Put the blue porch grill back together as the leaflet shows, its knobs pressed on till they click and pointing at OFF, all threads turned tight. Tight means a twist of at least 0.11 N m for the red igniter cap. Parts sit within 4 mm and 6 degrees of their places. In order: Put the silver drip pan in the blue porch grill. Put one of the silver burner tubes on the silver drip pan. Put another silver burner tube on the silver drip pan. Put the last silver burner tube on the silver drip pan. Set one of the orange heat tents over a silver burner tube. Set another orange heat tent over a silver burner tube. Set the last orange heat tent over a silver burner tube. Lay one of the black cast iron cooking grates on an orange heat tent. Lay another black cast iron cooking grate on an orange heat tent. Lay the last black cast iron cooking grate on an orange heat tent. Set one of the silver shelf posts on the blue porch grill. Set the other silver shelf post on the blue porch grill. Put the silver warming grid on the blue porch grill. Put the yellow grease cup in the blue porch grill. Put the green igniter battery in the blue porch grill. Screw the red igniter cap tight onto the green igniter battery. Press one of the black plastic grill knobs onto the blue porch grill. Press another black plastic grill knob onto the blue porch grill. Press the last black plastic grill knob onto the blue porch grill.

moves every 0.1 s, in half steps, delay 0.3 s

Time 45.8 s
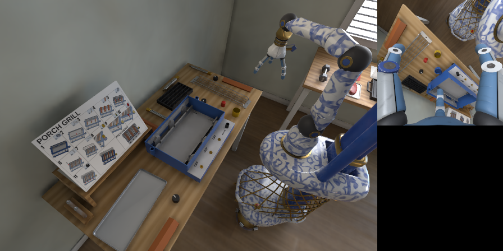C551 R616663481500600500470500405142t500418647i571541647m429541647e653599408

hold
R500494500
R500482500e500482500
R500466500e500464500
R500454500e500456500
R500448500e500458500
R500452500e500458500
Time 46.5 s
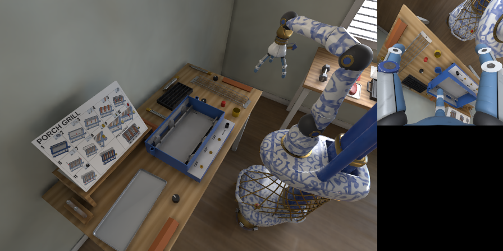C551 R616658480500600500470500405142t500418647i571541647m429541647e653595408

R500456500e498458499
R500460500e498458499
R500462500e500458500
R500472500e500458500
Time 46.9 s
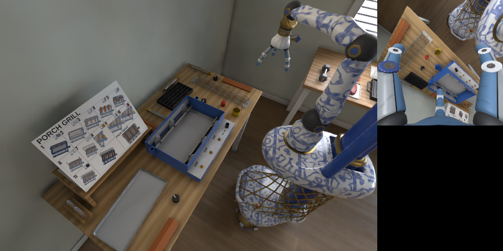C551 R616648481500600500470500405142t500418647i571541647m429541647e653586408

hold
hold
hold
hold
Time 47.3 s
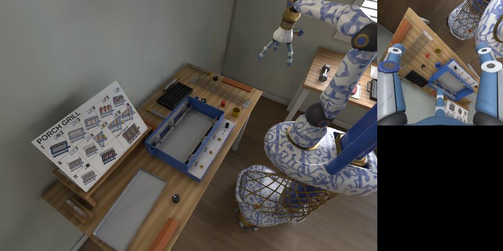C551 R616642481500600500470500405142t500418647i571541647m429541647e652579408

hold
R500498500
Rt500495498i504503498m496503498
Rt500486492i513507493m487507493
Rt500478485i520511486m480511486
Rt500479483i520511484m480511484
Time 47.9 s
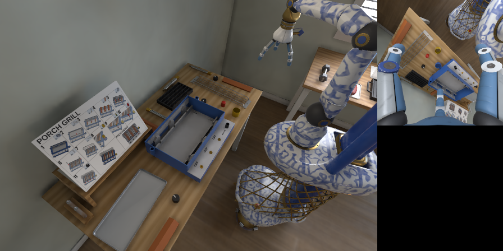C551 R616642480500600500470500405142t500417646i571541646m429541646e652578408

Rt500486488i514508488m486508488
hold
Ri503502497m497502497
hold
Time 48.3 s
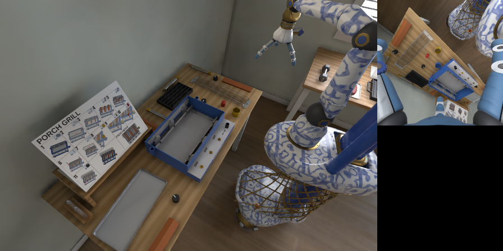C551 R616642480500600500470500405142t500393629i593553631m407553631e652578408

hold
B503505497
B509514492
B515525486
B521534481
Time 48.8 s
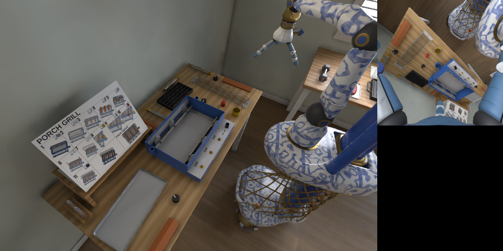C551 R616642480499600500470500405142t500391627i596555629m404555629e652578407

B526541477
B530547474
B532551471
B535555468
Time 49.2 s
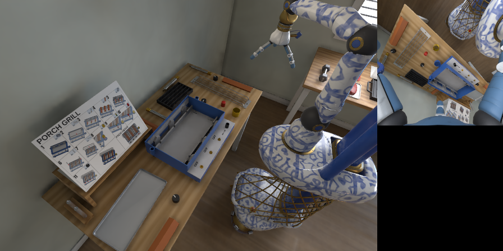C551 R608642473499600500465500406142t500391627i596555629m404555629e640578398

B536556468
B535555469
B533552471
B530547473
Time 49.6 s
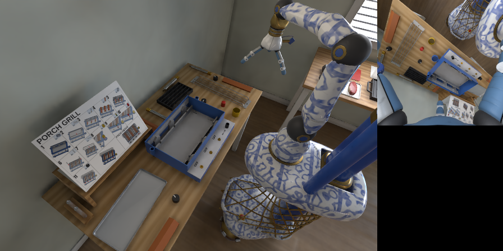C551 R593642460500600500456500410142t500391627i596555629m404555629e619578383

B526541476
B520533481
B515525486
B509515492
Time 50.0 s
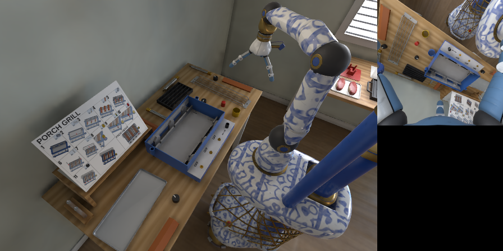C551 R580642451500600500449500414142t500391627i596555629m404555629e599578372

hold
hold
R479514489500508500500t500501501i499499501m501499501 B500500500
R448532474500518500500t500507506i493496505m507496505
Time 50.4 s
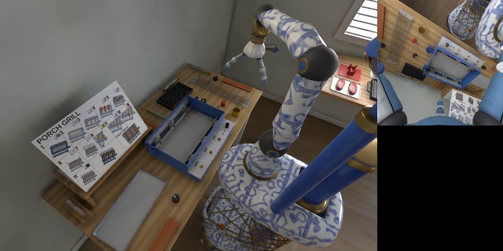C551 R575642448500600500447500415142t500391627i596555629m404555629e592578368

R421546461500526500500t500512509i489494508m511494508
R409556453500532500500t500511508i489494508m511494508
R404560449500534500500t500506505i490494508m510494508
R402562444499534502500t500503503i497498502m503498502
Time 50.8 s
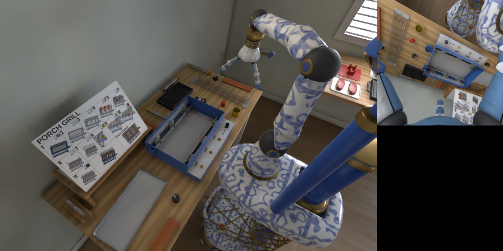C551 R565648443500600500437500422142t500397633i590552633m410552633e594578367

R406562439499534502500t500503503i496498503m504498503
R413560438499534502500t500502501i499499501m501499501
R426552443499530502500t500507503i489494506m511494506
R442542452501524503500t500503502i499499501m501499501
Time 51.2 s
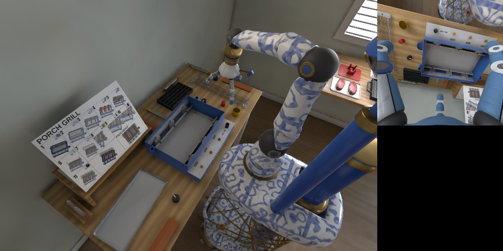C551 R545662431501600500419501441142t500404638i582547639m418547639e590578367

R456532460501520503500t500507503i491495504m509495504
R460530462499518502500t500499500i504502498m496502498
R447540450499522502500
R432550435500528500500
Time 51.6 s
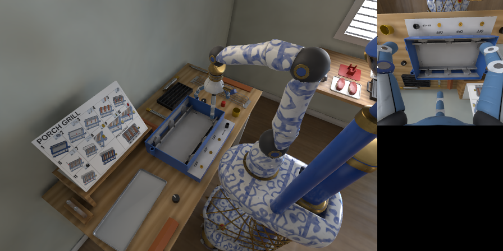C551 R531671420500600501409501458142t500410641i576544642m424544642e585578366

R425556425500532500500
R422558422499532502500
R419556419499532502500
R419556419499532502500
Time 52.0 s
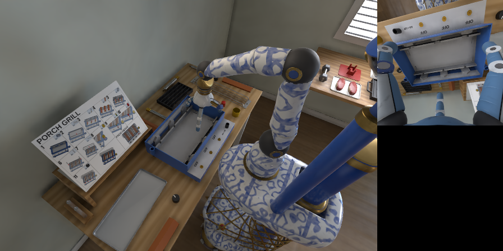C551 R518682406501600501403501477142t500408641i580546641m420546641e576579366

R417554418499530502500e424524470
R417552418499528502500e422530463
R415550419499526502500e425534462
R412550420498524504500e427540463
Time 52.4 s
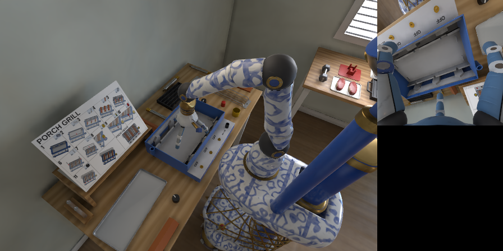C551 R501694389501600500400501501142t500408641i580546641m420546641e560584362

R411548422500520504500
R409546421501518503500
R407544420499516502500
R409544423499516502500
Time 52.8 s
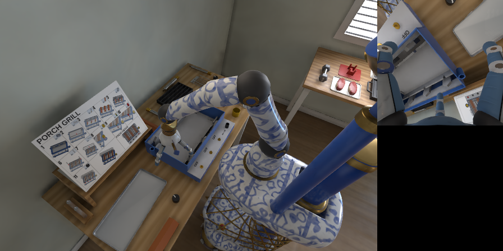C551 R482705371501600500402501519142t500408641i580546641m420546641e544592353

R407544422498516504500
R407542422498516504500
R407542422499516502500
R409544423501516503500
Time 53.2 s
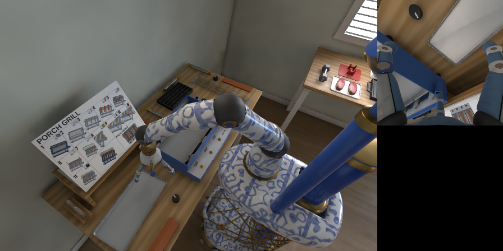C551 R463715354501600500405501531142t500408641i580546641m420546641e529606344

R411548426500516504500
R423550435498514504500
R451554460499508502500
R480554485
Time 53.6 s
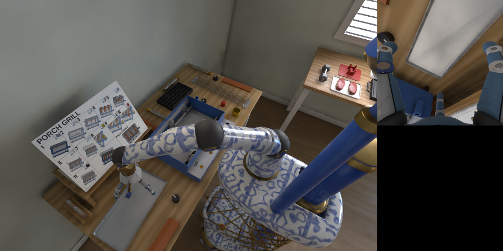C551 R446724339501600501409501542142t500408641i580546641m420546641e519621338

R494536498
R497516501
R497506501499500502500
hold
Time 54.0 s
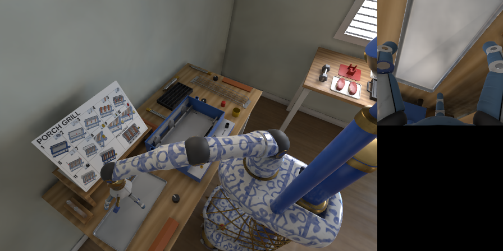C551 R438735331501600500412501547142t500408641i580546641m420546641e512641336

hold
hold
hold
R501516492
R501534483500498500500
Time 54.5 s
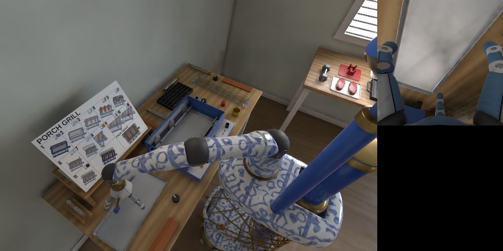C551 R437736331500600500412500547142t500408641i580546641m420546641e512641336

R499544487
R500544496e495534491
R499546502
R500544500
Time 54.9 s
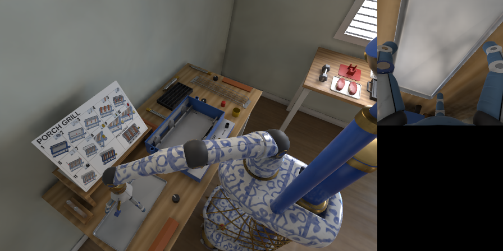C551 R437742329501600500411500546142t500408641i580546641m420546641e511646335

R500526500
R500508500t500498499i502501499m498501499
R502508501t500492494i507504494m493505494
R499510502t500485487i514508488m486509488
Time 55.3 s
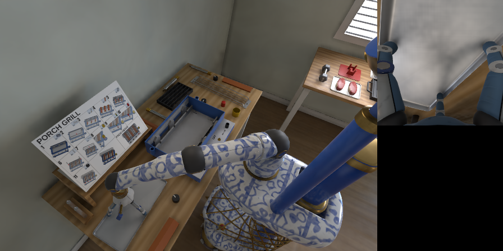C551 R437750329500600500411500546142t500408640i580546640m420546641e510652335

R500512500t500481482i518511484m482511484
R500510500t500482483i516511484m483510484
R500508500t500481484i514512485m486512485
Rt500479483i513513485m488512485
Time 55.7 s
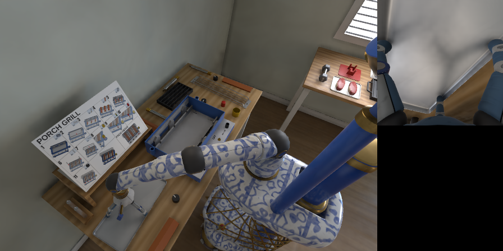C551 R437752329500600500411500546142t500401634i589548634m411548634e510653335

Rt500478482i511516484m490514485
Rt500476480i509517483m491515484
Rt500475478i509518482m492516483
Rt500473476i509519481m492517482
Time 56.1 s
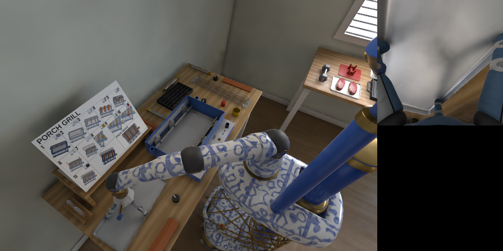C551 R437752329501600499411501546142t500401632i596547632m403548632e509654336

Rt500472474i510520479m492518481
Rt500470472m492518480
R500502500503500503500t500469470i510521478m492519480
R500496500t500468468i510522476m492519478
R501490498t500468467i510523475m492520477
R500482500t500467466i509523474m494520478
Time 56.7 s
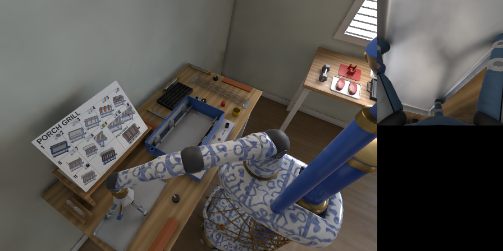C551 R437752329501600499411502546142t500401633i596547633m404548632e509654336

R500474500i508523476m496520480
R500472500t500466465i506522477m496520480
R500472500t500465464i504522478m497520480
R500478500i503522479m497520480
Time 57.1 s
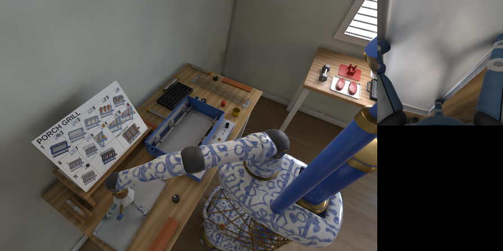C551 R437750329500600500411500546142t500402633i596548632m403549631e510651335

R502488501t500464463i503523479m497521480
Rt500464463i503523479m498521480
Rt500462463i503521480m497519481
Ri503521480m498520481
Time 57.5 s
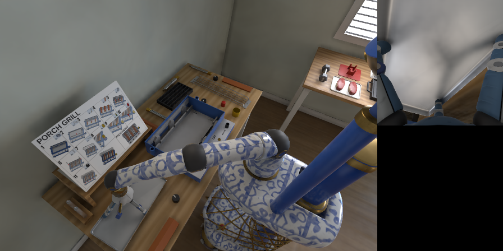C551 R437746329500600500411500546142t500404633i596549632m403550631e511648334

Rt500462463i503522479m498520480
Rt500462463i502522480m498520481
Ri502522479m498521480
Rt500462463i502523479m499521480
Rt500462463i502523479m499521480
Ri501523479m499521480
Rt500461463i501523479m499522480
R500480500i501524479m500522480
R499454502t500461463i501524479m500522480
R502430501i501524479m500523480
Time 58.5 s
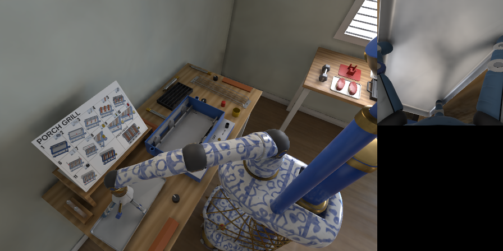C551 R437746329500600500411500546142t500405633i596551631m403552630e511648334

R502416501t500461463i500525479m500523480
R502410501i500525479m500523480
R500410500t500461463i500525479m501524480
R508416508t500461462i500525478m501524479
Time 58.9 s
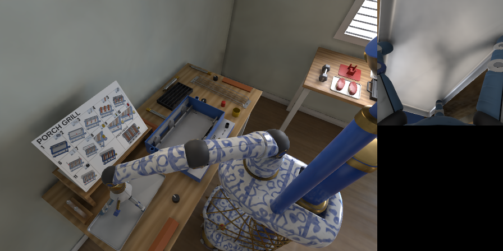C551 R437733329500600500411500546142t500405634i596551631m404552630e513639335

R517426522t500461462i500525478m501524479
R530444543498502499500t500461462i500525478m501525479
R542470561t500461462i499525479m501524479
R548486572499502497500t500460462i499525479m501524479e527446518
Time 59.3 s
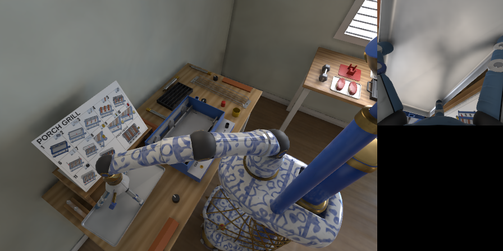C551 R439715331499600500411500546142t500406633i596551631m404553630e517628336

R550492573t500460462i499525479m501523479
R548494572501502498500t500460462i499525479m501523479
R550494573501502498500t500460462i499525479m501523479
R550494573t500460462i499525479m501523479
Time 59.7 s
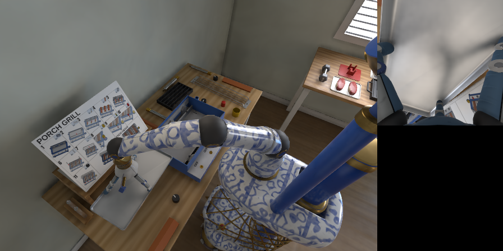C551 R448711345500600499412500547142t500407633i596552630m404554630e523615340

R550494573499502497500t500460462i499525479m501523479
R550496573t500460462i499525479m501523479
R550498573501504498500t500460463i499525479m501523480
R546498567t500460462i499525479m501523479
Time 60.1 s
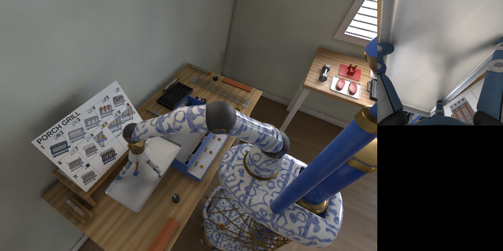C551 R459710361500600499412501548142t500407633i596552630m404554630e528607347

R542498561499502497500t500460462i499525479m501523479
R538498555t500460462i499525479m501523479
R536498554t500460463i499525479m501523480
R537498557501502498500t500460463i499525479m501523480e509490519
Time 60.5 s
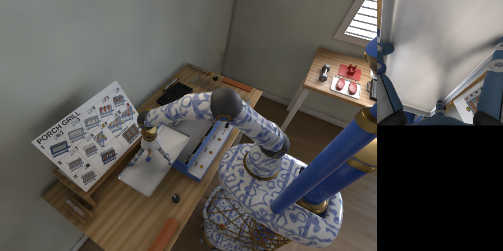C551 R469710376500600498413501549142t500407633i596552630m404554630e532602354

R543500563t500460463i499525479m501523480e509490521
R547498569499502497500t500460463i499525479m501523480e512490529
R550498573t500460462i499525479m501523479
R550500573t500460462i499525479m501523479
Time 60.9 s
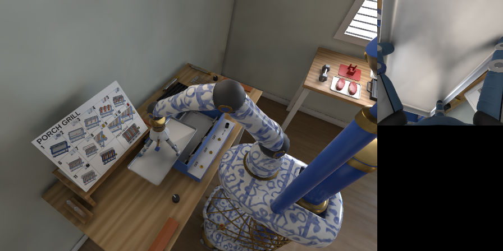C551 R477711389501600498413502550142t500407633i596552630m404554630e534599359

R549500570501502498500t500460463i499525479m501523480
R549498570501504498500t500460463i499525479m501523480
R550498573t500460463i499525479m501523480
R550500573t500460463i499525479m501523480
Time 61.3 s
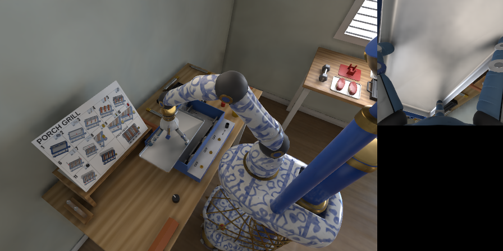C551 R487711404502600498414503551142t500407633i596552630m404554630e537597367

R549500570498502499500t500460463i499525480m501523480
R544504561t500460463i499525480m501523480
R532514548501502498500t500460463i499525480m501523480
R520516530t500460463i499525479m501523480
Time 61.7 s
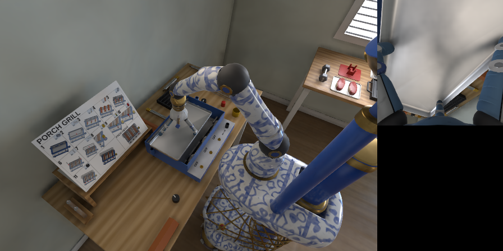C551 R498711420502600497415503552142t500407633i596552630m404554630e539597376

R511510515t500460463i499525479m501523480
R506502507t500460463i499525480m501523480
Rt500460463i499525480m501523480
Rt500460463i499525480m501523480
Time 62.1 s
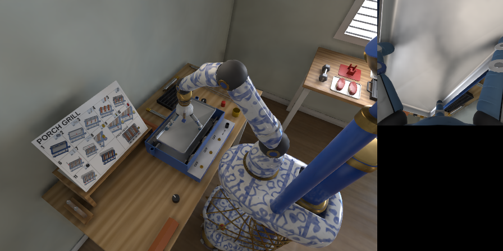C551 R503714428502600497415503552142t500407633i596552630m404554630e539598380

Rt500460463i499525479m501523480
Rt500460463i499525479m501523480
Rt500460463i499525480m501523480
Rt500460463i499525480m501523480
Rt500460463i499525480m501523480
Rt500460463i499525479m501523480
R496504498499500497500t500460463i499525479m501523480
R490514498496500494500t500460463i499525480m501523480
R490524498497502492500t500460463i499525480m501523480
R494530498499502493500t500460463i499525480m501523480
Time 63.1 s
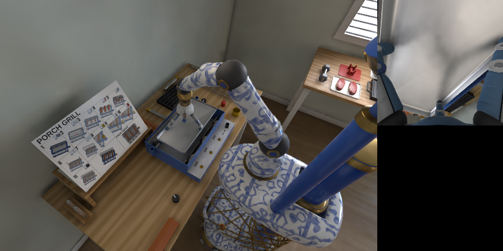C551 R503715428503600497415504553142t500407633i596552630m404554630e538599380

R501534498498500495500t500460463i499525479m501523480e474526504
R503536499497500497500t500460463i499525480m501523480
R502536501497500497500t500460463i499525480m501523480
R501534498498500495500t500460463i499525480m501523480
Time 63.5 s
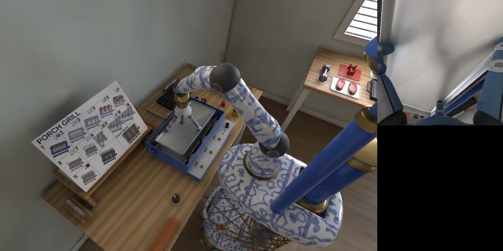C551 R502721427508600495416509553142t500407633i596552630m404554630e532605382

R501532498t500460463i499525480m501523480
R501528498t500460463i499525480m501523480
R502522501498500499500t500460463i499525480m501523480
R501516503t500460463i499525480m501523480
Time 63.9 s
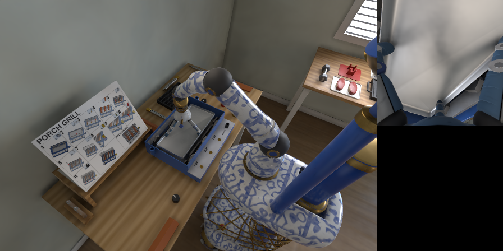C551 R502728427510599493416512553142t500407633i596552630m404554630e529609384

R497510503t500460463i499525480m501523480
R495504502t500460463i499525480m501523480
R495502502502500501500t500460463i499525480m501523480
R495506502503500503500t500460463i499525480m501523480
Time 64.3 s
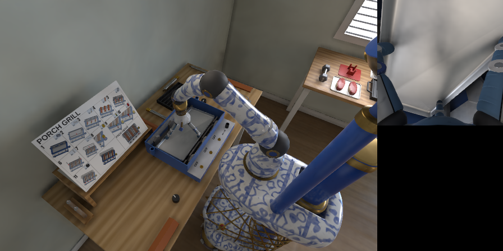C551 R502734427511599493416514553142t500407633i596552630m404554630e527613386

R495512502502500505500t500460463i499525479m501523479
R497518501503500508500t500460463i499525479m501523479
R499522502505500509500t500460463i499525479m501523480
R500522500504500506500t500460463i499525479m501523480
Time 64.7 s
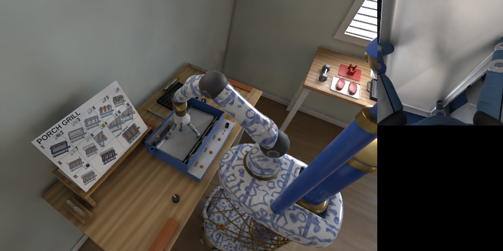C551 R502735427510599494416512553142t500407633i596552630m404554630e526613386

R500520500503500503500t500460463i499525480m501523480
R500516500t500460463i499525479m501523480
R500508500t500460463i499525479m501523480
R500504500t500460463i499525479m500523479
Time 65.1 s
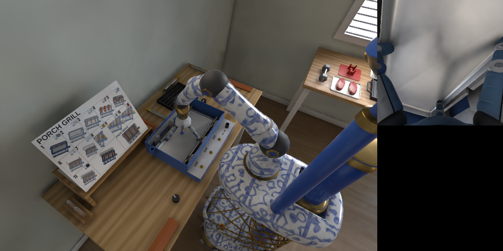C551 R501740427504600497415505553142t500407633i596552630m404554630e527614388

Rt500460463i499525479m500523479
Rt500460463i499525479m500523479
Rt500460463i499525479m500523479
Rt500460463i499525479m500523479
Rt500460463i499525479m500523479
R501502503t500460463i499525479m500523479
R502498505t500460463i499525479m500523479
R504500506t500460463i499525479m500523479
R502502505t500460463i499525479m500523479
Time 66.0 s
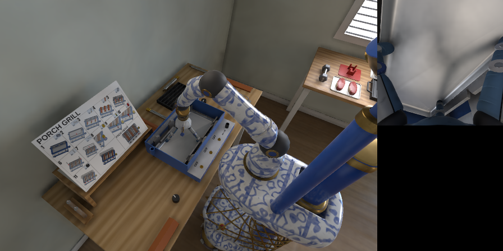C551 R501741427503600497415504553142t500407633i596552630m404554630e527614388

R503504503t500460463i499525479m500523479
Rt500460463i499525479m500523479
Rt500460463i499525479m500523479
Rt500460463i499525479m500523479
Rt500460463i499525479m500523479
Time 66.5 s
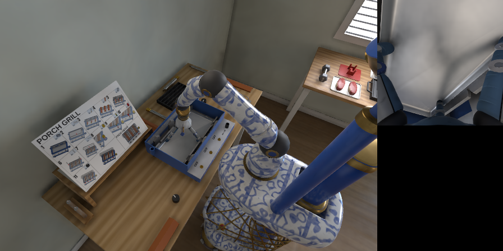C551 R502741428504600498415504553142t500407633i597552630m404554630e527614389

Rt500460463i499525479m500523479
Rt500460463i499525479m500523479
R502502505t500484494i493508498m506506498
R500502504t500495504i488499505m511497505
R500500504t500498505i488497507m511495507
R500498504t500502503
R502498501t500503502i491497505m508496505
R503498499i491496506m508495506
R503496499t500498499i498500501m501499501
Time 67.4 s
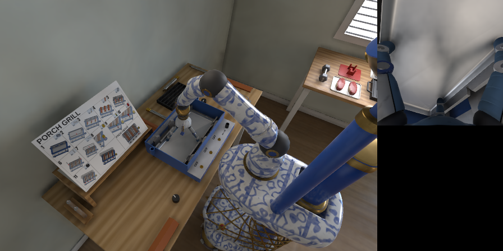C551 R501741429503600498415504553142t500405639i590550634m411551634e527614389

R502494501t500504502i496498502m504497502
R502494501i496498502m504498502
hold
hold
